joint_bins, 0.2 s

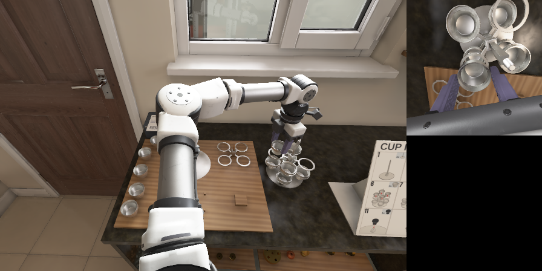R joints 4 103 98 84 77 83 2, 650 -413 137, 1 0 -100, -100 -3 -1, 52. Torso joints 638. Base. Head -15 43. Camera 250 -21 635, 71 -19 -68, -26 -97 0

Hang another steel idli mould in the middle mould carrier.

128 125 130 128 130 125 128 101 128 128 128 128 128 128
